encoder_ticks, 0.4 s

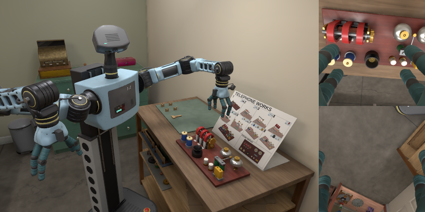R joints 62 125 -39 121 119 -104 -83, 250 -459 311, -1 1 -100, 0 100 1, 112, tips 19 -66 131, 19 66 131, -19 66 131, -19 -66 131. L joints 111 47 -99 84 -76 98 6, 524 264 258, 0 0 -100, 87 -50 0, 79, tips 18 47 131, 19 -48 131, -19 -47 131, -19 48 131. Torso joints 692. Base. Camera 801 -739 735, -49 77 -41, 85 53 -1
2749,3468,1608,3426,3399,865,1105,112,19,-66,131,19,66,131,-19,66,131,-19,-66,131,3315,2588,916,3001,1179,3161,2117,79,18,47,131,19,-48,131,-19,-47,131,-19,48,131,692,0,0,2048

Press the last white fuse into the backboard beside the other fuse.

done
